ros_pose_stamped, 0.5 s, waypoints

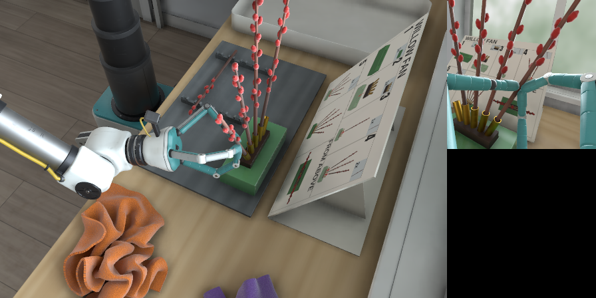R 575 -405 171, 94 30 16, 33 -87 -36, 3, tips 0 -11 166, 4 4 167, -5 4 166. Camera 710 -835 788, -24 53 -81, 92 38 -2
pose: {position: {x: 0.5748, y: -0.4049, z: 0.1707}, orientation: {x: -0.649, y: 0.021, z: -0.718, w: 0.252}}
gripper: {position: 0.0025}
thumb: {thumb_x: 0.0000, thumb_y: -0.0107, thumb_z: 0.1660}
index: {index_x: 0.0039, index_y: 0.0038, index_z: 0.1665}
middle: {middle_x: -0.0054, middle_y: 0.0042, middle_z: 0.1661}

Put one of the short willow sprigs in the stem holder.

pose: {position: {x: 0.5747, y: -0.3945, z: 0.1469}, orientation: {x: -0.649, y: 0.021, z: -0.718, w: 0.252}}
gripper: {position: 0.0000}
thumb: {thumb_x: 0.0000, thumb_y: -0.0056, thumb_z: 0.1636}
index: {index_x: -0.0023, index_y: -0.0013, index_z: 0.1619}
middle: {middle_x: 0.0004, middle_y: -0.0008, middle_z: 0.1621}
